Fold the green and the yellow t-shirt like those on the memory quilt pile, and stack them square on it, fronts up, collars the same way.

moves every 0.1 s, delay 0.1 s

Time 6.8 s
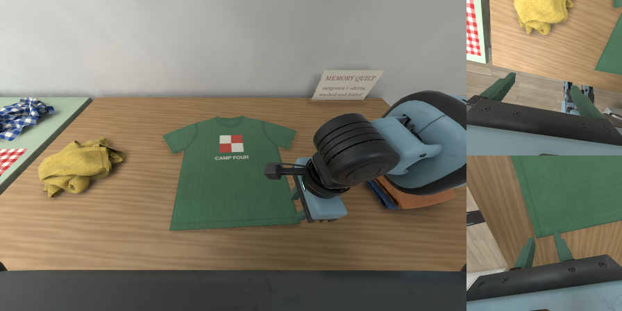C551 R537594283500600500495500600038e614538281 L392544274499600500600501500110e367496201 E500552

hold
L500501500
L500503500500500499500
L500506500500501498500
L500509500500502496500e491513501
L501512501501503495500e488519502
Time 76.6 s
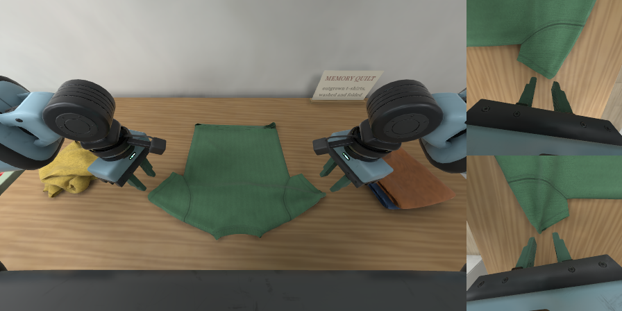C551 R561589300500600500480500598033e630537265 L442589302500600499479500402031e372539270 E500552

R497481506500514500500 L494481513500486500500
R497485506500513500500 L494485514500487500500
R497491505500509500500 L495490512500491500500
R498495504500506500500 L497494508500494500500
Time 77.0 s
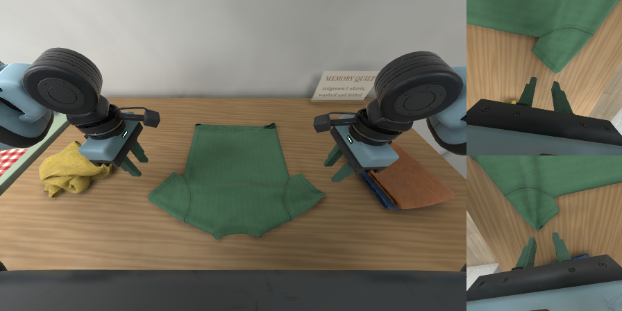C551 R560582302500600500498500600033e628534267 L440583307500600500497500400031e373536271 E500552

L499498504e500495500
hold
L500500500
hold
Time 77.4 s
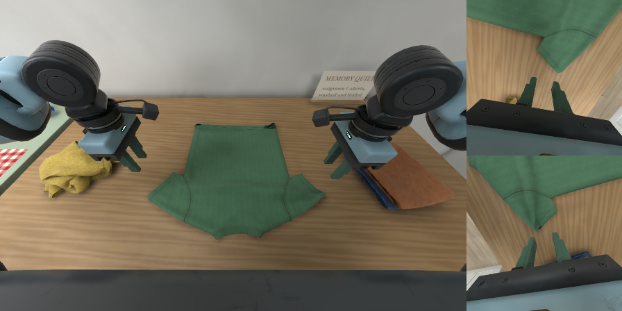C551 R559582303500600500501500600033e628534267 L439582308500600500500500400031e373535271 E500552

R500500501500500500497 L500500501500500500497
R496500507 L504500506500500500497
R492500514501500500495 L510500512501500500497
R485501526 L518501523
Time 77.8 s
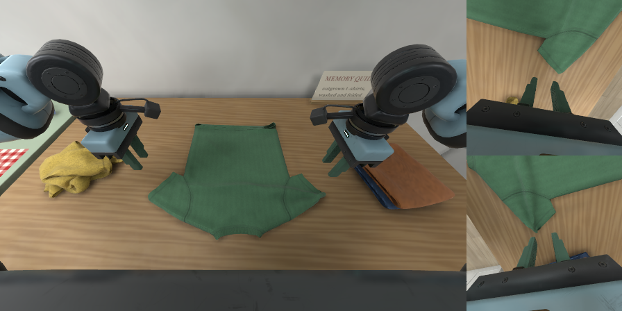C551 R558582306500600501501499600027e626534270 L441582311500600500500500400025e375535273 E500552

R480502536502500500495 L524501532502500500495
R477502541 L527502536503500500500
R477502541502500500495e473497524 L527503535503500500495
R478503539503500500500 L526504533
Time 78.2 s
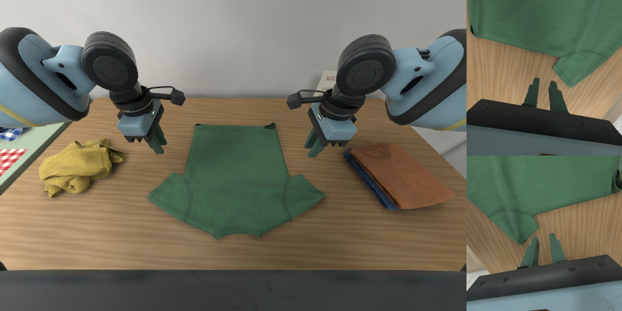C551 R548583322500600502501498600017e614533281 L452583325500600503500503400015e387535284 E500552

R479504537503500500495 L524504532502500500495e529499519
R480505534503500500500 L523505531503500500500e526498515
R481506532503500501497 L522506529504500500500
R482507530503500501500 L520507526
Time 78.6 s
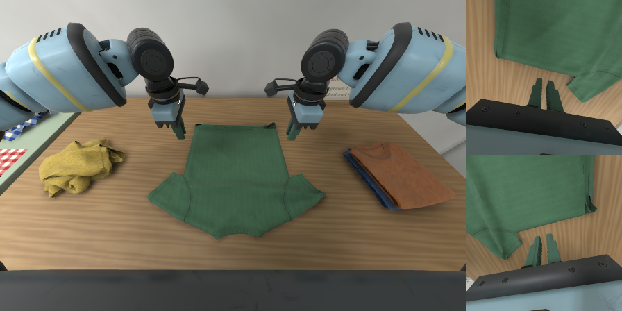C551 R540585337500600506501494600007e603534289 L463585339500600506500506400010e400535292 E500552

R483509528503500500493 L519508525503500500490
R484509526503500500500 L518508524503500500500
R485510523503499500500 L516510521503500500500
R486515521504500500500 L514515519503500500500
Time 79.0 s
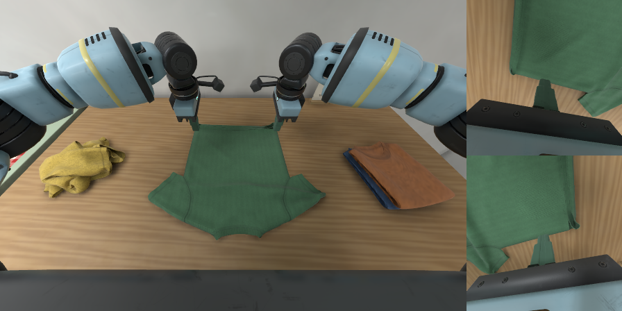C551 R533589349500600509500491600000e592536294 L470589349499600509500509400000e410537296 E500552

R487520519504500500500 L513521518504500500500
R489528516504500500500 L512528517504500500500
R490533514504500500500e488514504 L510532514504500500500e513513503
R494528509503500500500e491510503 L507527509503500499500
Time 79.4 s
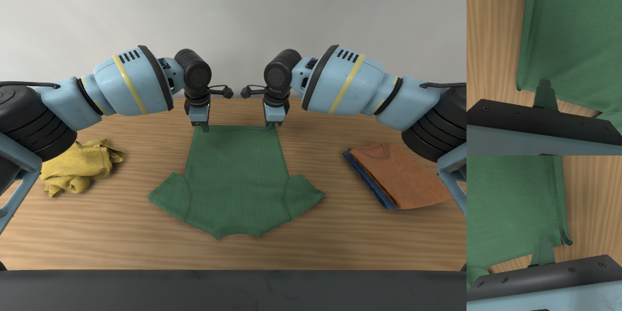C551 R528599355500599514500486599000e587540296 L475599355499599514500514401000e416541298 E500552

R496517505 L504517505502500499500
R498508502 L501508502
hold
hold
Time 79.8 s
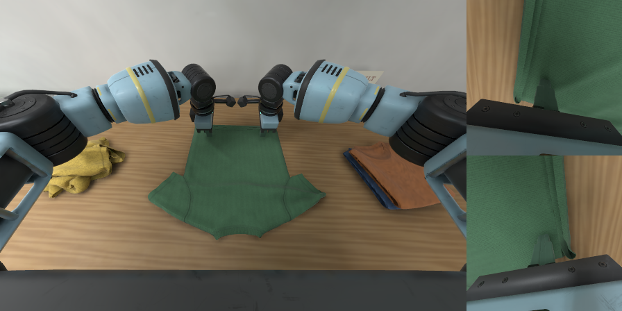C551 R526605357500599516500484599000e584544297 L476605357500599516500516401000e418545298 E500552

L500500500
hold
R500500500501500500500 L501501501
R500501501 L501502501501500500500
R501502501
R500503500 L500502501
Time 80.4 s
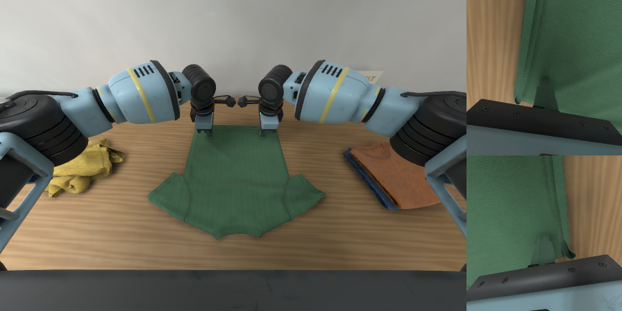C551 R526606357500599517500483599000e584544297 L477606358500599517500517401000e419545298 E500552

R500502500 L500502501
R500502501 L500503500
R500503501
R500503501499500500514 L500502501499500500514
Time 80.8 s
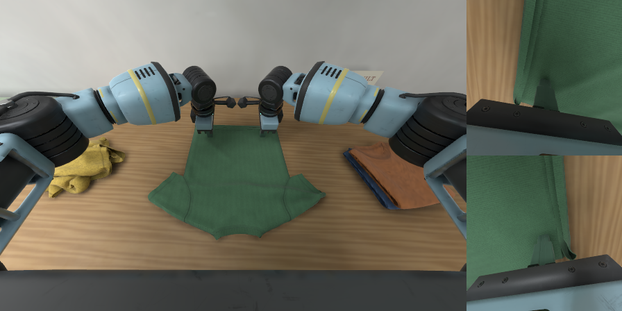C551 R526606358500599517500483599000e584544297 L477607358500599517500517401000e419546298 E500552

R500502503495500500500 L500502504495500500500
R500502506492500500522 L500502507491500500521
R500503506492500500500 L500503507492501500500
R500502505495500500508 L500502505496501500508
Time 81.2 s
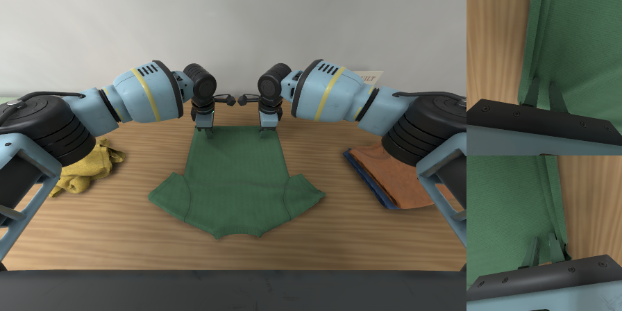C551 R526606359500599511500489599022e580545298 L477607359500599510500510401022e423546299 E500552

R500502505 L500501505498500500500
R500502505499500500508 L501502505498500500508
R500502505499500500500 L501502506
R500502505499500500508 L500502505499500500508
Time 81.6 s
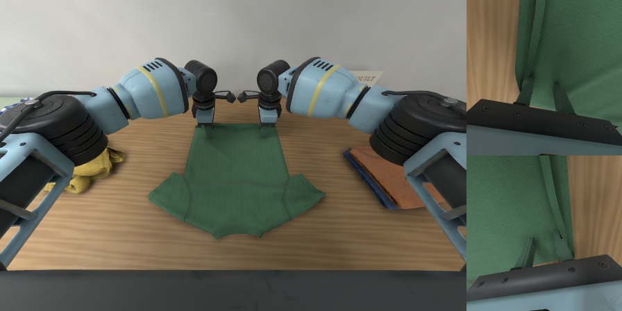C551 R527606361500600506500494600038e576545299 L477607361500600505499505400038e428546300 E500552

R500502505499500500500 L500502505
R500503505499500500508 L500502505500500500508
R500503505 L500502506
R500503505500500500508 L500502505500500500508
